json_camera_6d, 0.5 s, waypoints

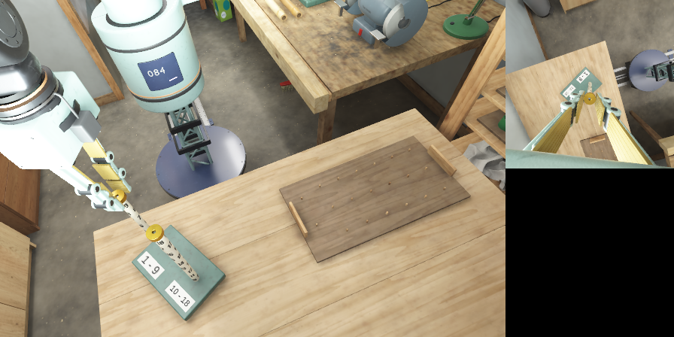R -266 48 604, 11 58 81, 8 -82 57, 29. Camera 805, -12 -57 -81
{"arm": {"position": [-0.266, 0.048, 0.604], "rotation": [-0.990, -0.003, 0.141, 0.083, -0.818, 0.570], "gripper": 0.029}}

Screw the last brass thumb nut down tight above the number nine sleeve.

{"arm": {"position": [-0.266, 0.048, 0.603], "rotation": [-0.988, -0.021, 0.154, 0.105, -0.818, 0.566], "gripper": 0.043}}
